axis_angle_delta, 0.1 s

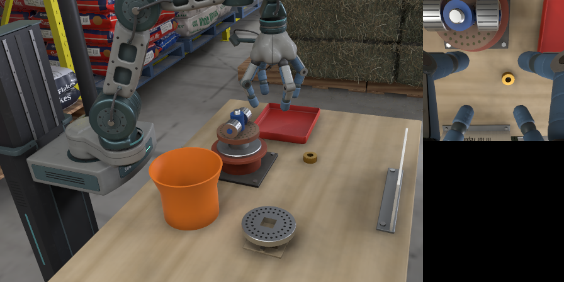R 571 88 191, 1 0 -100, 74 67 1, 85, tips 0 -52 157, 52 0 157, 0 52 157, -52 0 157. Base. Camera 826 -833 605, -37 79 -48, 92 38 -8

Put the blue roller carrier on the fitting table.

position: -4.8 -2.1 0.6; rotation: -0.28 0.96 0.00 0.5; gripper: 8.5; thumb: 0.0 0.0 0.0; index: 0.0 0.0 0.0; middle: 0.0 0.0 0.0; ring: -0.1 0.0 0.0
base: 0.0 0.0 0.0
